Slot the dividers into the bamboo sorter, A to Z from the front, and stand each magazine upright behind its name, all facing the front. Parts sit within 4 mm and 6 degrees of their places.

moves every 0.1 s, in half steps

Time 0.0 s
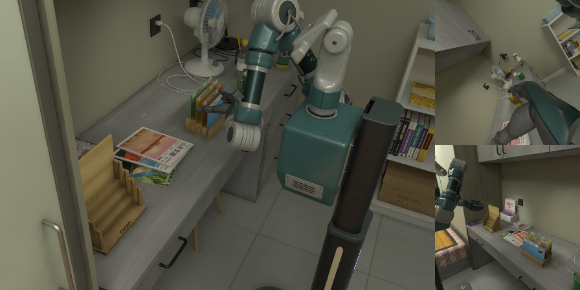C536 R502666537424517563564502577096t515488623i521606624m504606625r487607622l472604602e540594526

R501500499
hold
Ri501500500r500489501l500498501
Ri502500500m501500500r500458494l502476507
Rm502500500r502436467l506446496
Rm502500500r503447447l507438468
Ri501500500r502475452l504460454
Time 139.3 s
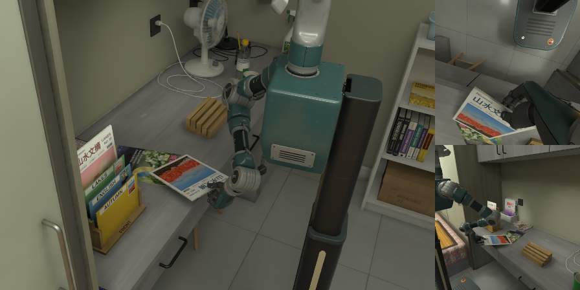C536 R506750539434528570518596479001t515539624i524554625m506554626r490542556l478542551e526682582

R476390527480500483500
R469386534480500480500
R461390543480500480500
R454396547481504482500i499497499m500495498r500501500
R447404554479510482500
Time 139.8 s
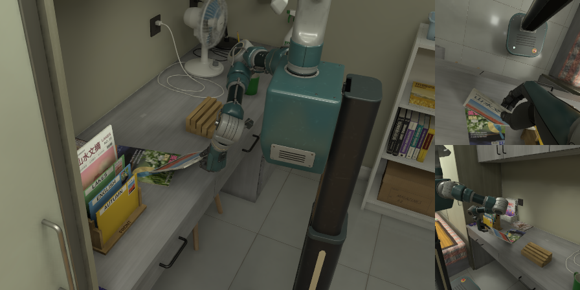C536 R498724549441550563533586462001t515538624i524554625m506554625r490542556l478542551e531656600

R441412557476518482500
R437422562473526482500
R437432562470532482500
R434444564466538481500
R436450563463544481500
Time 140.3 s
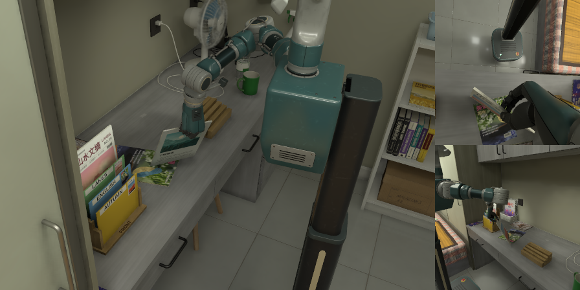C536 R483707565465574558534567434001t515537624i524554625m507553625r490543556l478542551e542639607

R438454557462550485500e506478503
R447456549462554488500e501482501
R455454540463556492500
R468452527467558496500
R479446516473560499500
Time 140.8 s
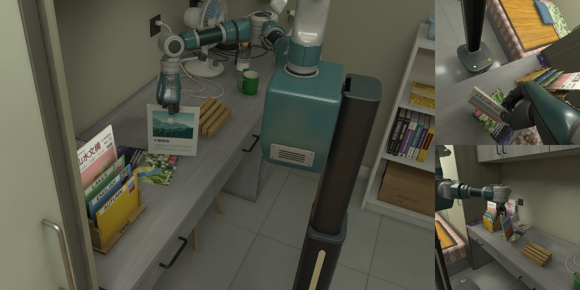C536 R471696576497592538501538408001t515537624i524554625m507553625r490543556l478542551e543635608

R487442504475562500500
R493438496477562503500
R496440490480564506500
R498442487482564507500
R498444484482564510500
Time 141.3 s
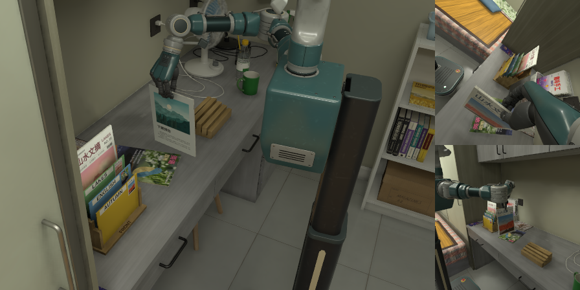C536 R469682575509598517449519416001t515538624i524554625m507553625r490543556l478542551e552632610

R500444483483564514500
R501444482485564516500
R503446480487564516500
R501446479490566516500
R498448476490566516500
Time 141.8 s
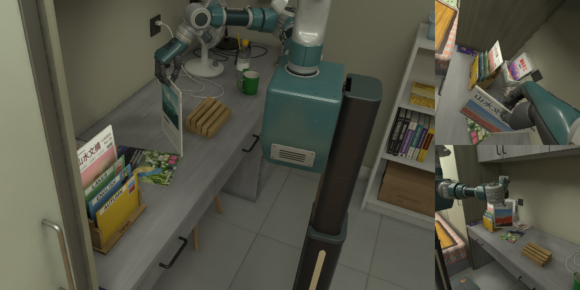C536 R468669571500600502411501455001t515538624i524554625m507553626r490543556l478542551e564630610

R498448473493566516500
R500448472496566513500e499484499
R495448465499564510500e469482500
R488450455499562507500e435476498
R478452442499556504500
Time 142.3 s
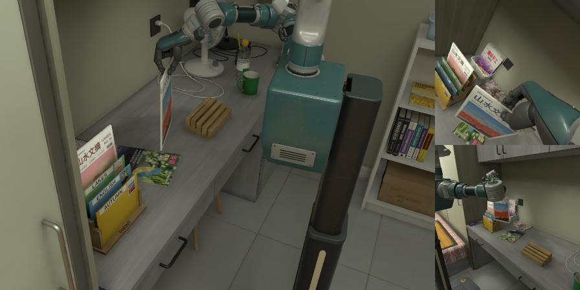C536 R466656563490599502401489510001t515538624i524554625m507553626r490543556l478542551e559626610

R468452430500546503500
R459458413500534500500
R451466399501524499500
R444472389501514499500e359460438
R441482383e370466427
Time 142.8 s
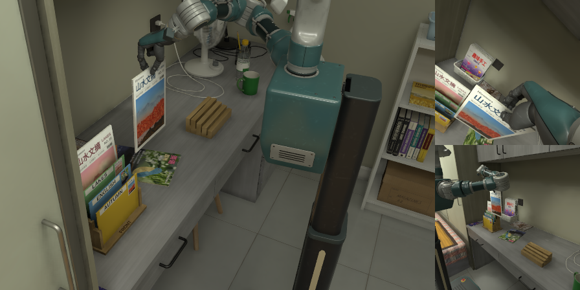C536 R455646542489599506408488537001t515538624i524554625m507554626r490543556l478542551e524617600

R441492380500502500500e383472419
R442502379e393480412
R445510385e407488412
R451516393e421496415
R461516409
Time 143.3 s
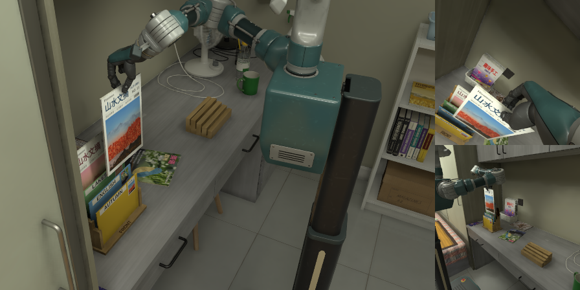C536 R440647514489599506408488538001t515538624i524554625m507554626r490543556l478542551e498612578

R468514427
R478510448497500500500
R488508466
R496502482
R498500490
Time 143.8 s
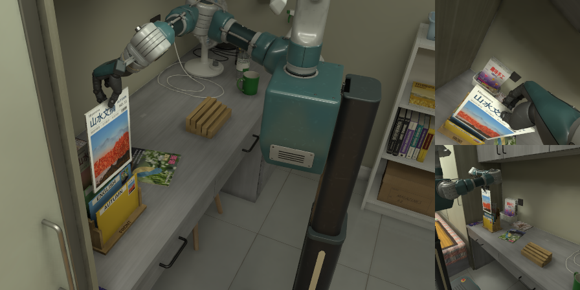C536 R434650502490599505408488538001t515538624i524554625m507554626r490543556l478542551e491613567

hold
hold
hold
hold
hold
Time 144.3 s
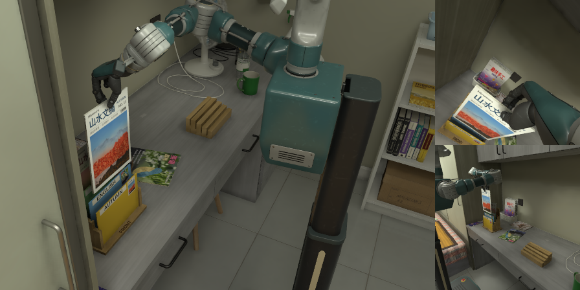C536 R434650501489599505408488538001t515538624i524554625m507554626r490543556l478542551e491613567

hold
R501502499
R501506499501500499500
R500514497
R501518496501498499500
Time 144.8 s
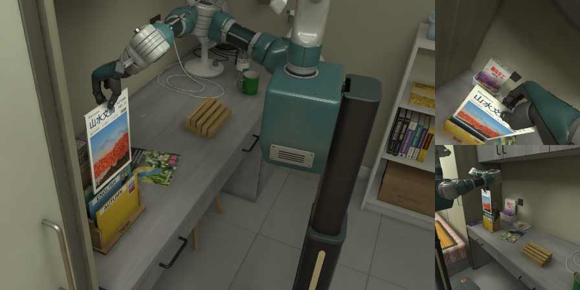C536 R434652502490599505408489538001t515538624i524554625m507554626r490543556l478542551e490614567

R500524497501498499500
R499528499
R497530497503500500500
R497530497e499508501
R496530499
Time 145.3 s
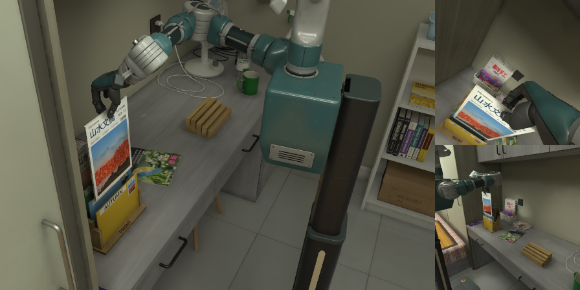C536 R433659502491599507408489537001t515538624i524554625m507554626r490543556l478542551e490617567

R496528501
R496528501
R497528500
R499526499
R500522497
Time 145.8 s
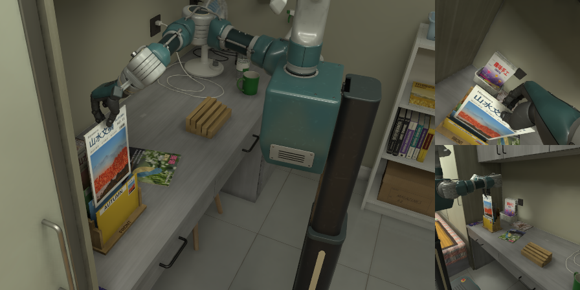C536 R432666503491599507408489537001t515538624i524554625m507554626r490543556l478542551e489621568

R503516497
R503512497
hold
hold
hold
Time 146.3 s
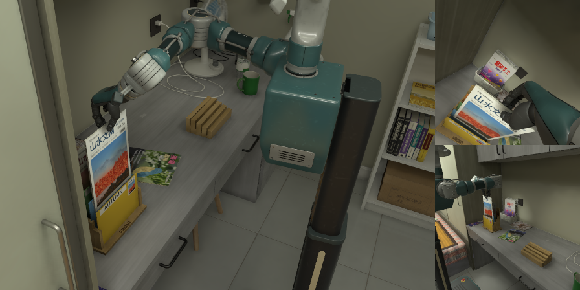C536 R432669503491599507408489537001t515538624i524554625m507554626r490543556l478542551e489622568

hold
hold
hold
hold
R504516496501500499500t500510497m499494497
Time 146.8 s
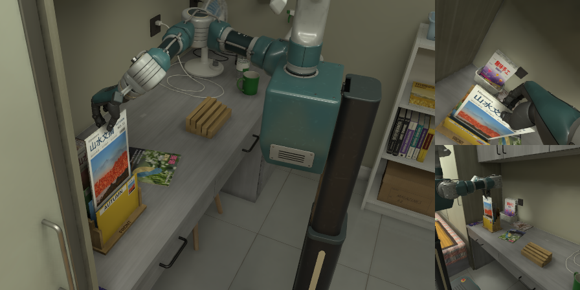C536 R432669503491599507408489537001t515538624i524554625m507554626r490543556l478542551e489622568

R507532493500500497500
R508546491
R508548491500498497500
R508554494e499522499
R507556496
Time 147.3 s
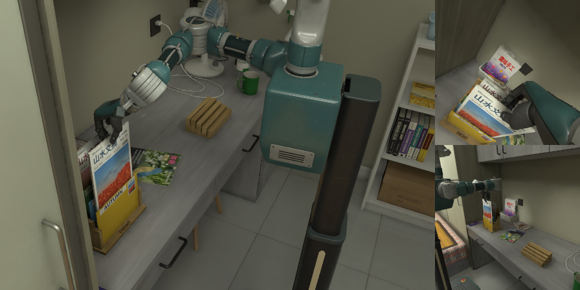C536 R433680502493600507407491536001t515538624i524554625m506553626r490543556l478542551e488628567

R506556497501500499500
R506554494500502497500
R503550497
R503546497
R501542499
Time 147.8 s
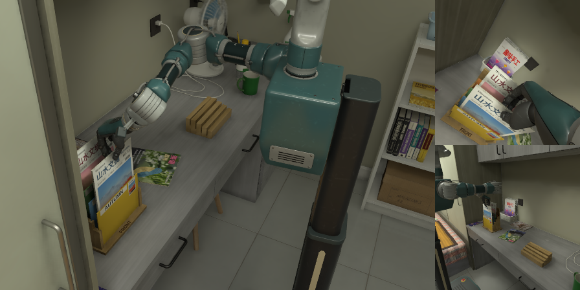C536 R434694501494600507407492536001t515538624i524554625m506553626r490543556l478542551e488636566

R501536496
R501520496e500510497
Re500498500
R501498499
hold
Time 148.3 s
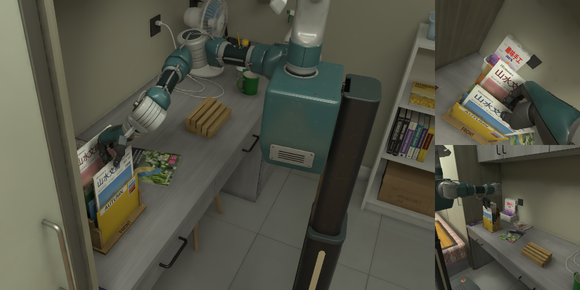C536 R434699501494600507407492536001t515538624i524554625m506553626r490543556l478542551e488638566

hold
hold
hold
R503500497
R503502497499498501500
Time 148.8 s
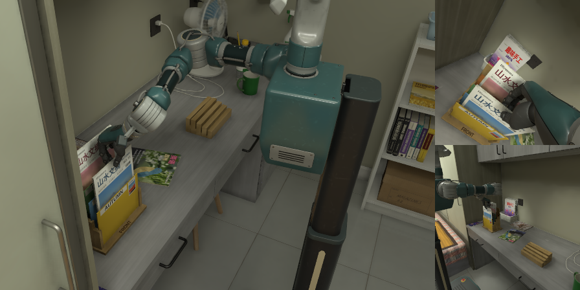C536 R434699501494600507407492536001t515538624i524554625m506553626r490543556l478542551e488638566

hold
R500502497
R500502497
R501504496
R503506497
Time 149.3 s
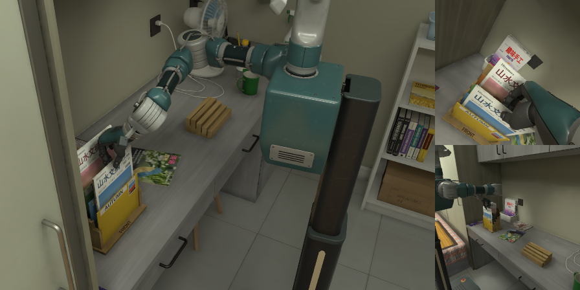C536 R434700501494600506407492536001t515538624i524554625m506553626r490543556l478542551e488639566

R503510497
hold
R500504497
R493504501501500504500
R487504504503500508500
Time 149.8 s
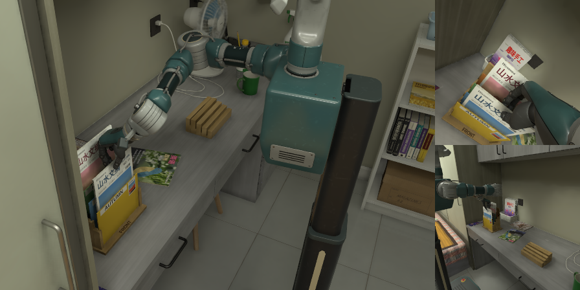C536 R433701501492600506407491535001t515538624i524554625m506553625r490543556l478542551e488640566

R486504506506500511500
R486504506506502511500
R492502503
R497502500501500504500
hold
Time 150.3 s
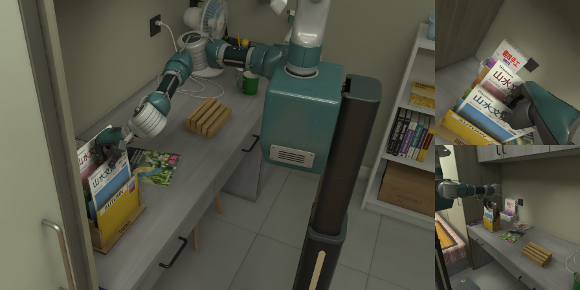C536 R430701503486599509408483536001t515539624i524555625m506554626r490543556l478542551e488640566

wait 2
R503502497t500505498i499498499m500497498
R504504496t500499500i500499500m500499500
Ri500501500m500501500
R504498496t500498500i500502500m500502500
R503478497t500498500i500503500m500502500e499482501
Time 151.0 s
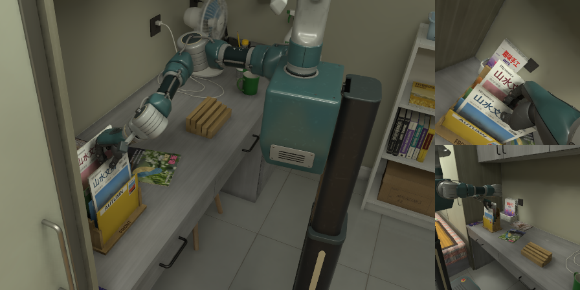C536 R431701503485598509408483535004t515537624i524556626m506555626r490543556l478542551e488640566

R503454500t500497500i500503500m500503500
R509430511t500497500i500503500m500504500r500500501l500500501
R520420528500498497500t500499500r500498503l500499503
R533418558t500494500i500507500m500508500r500497504
R545422583499496496500t500489500i500511499m500512499r500498506l501498505
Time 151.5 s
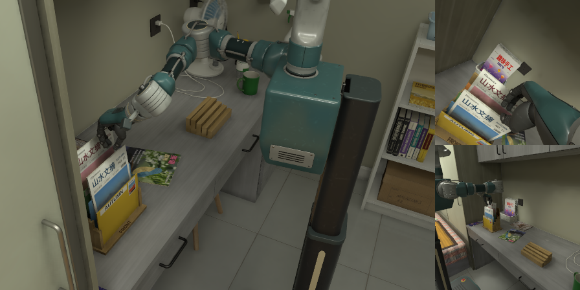C536 R434685509486599509408484535012t515533624i524561626m506561626r490541559l478541553e492631573

R551426597497494494500t500484500i500516499m500516499r500499504l500500503e580448592
R549428601499494493500t500482500i500518500m500517500l500500503
R537440606499494493500t500481500i500518500m500518500r500500502l500500502
R517460612499492493500t500481500i500518500m500518500r500500502
R483496615499492493500t500482500i500516500m500518500r500500502e587502557
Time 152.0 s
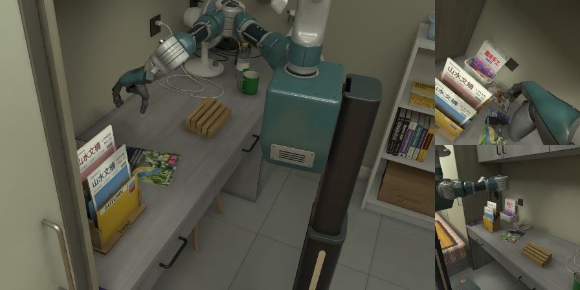C536 R444670535491599506405489530064t514508624i524587625m506587625r490540564l478540558e515623596

R453528608500492494500i500512500m500512500r500500502l501500501
R435556593499492496500
R430574580499492496500
R436590571499492496500l500499501
R447600566497494494500e489536494
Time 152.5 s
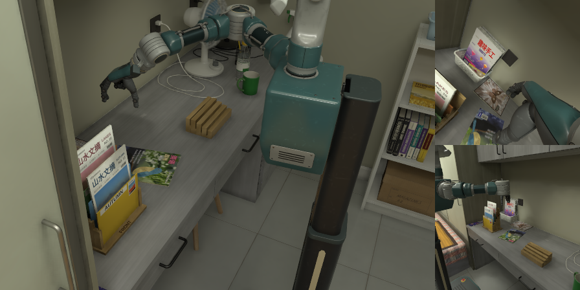C536 R430684559496600504403495523088t514496624i524598625m506598625r490540566l479540559e522630600

R465612558497496494500
R477618553497496494500
R486626545497496492500
R491626541497498492500e484552485
R495628540497498492500e480550480
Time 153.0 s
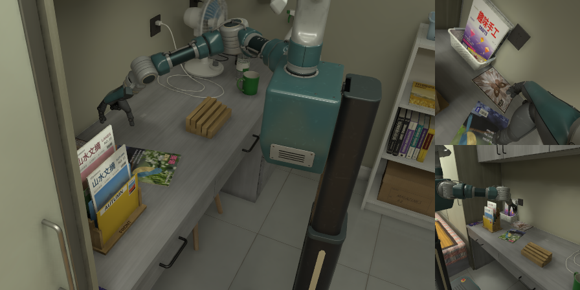C536 R424714573504600501402504519088t514496624i524598625m506598625r490540566l478539559e520641598

R498626540497498492500e480548478
R496624541496498493500e477554472
R496616538497500494500
R496592530499500496500
R499562518499500496500
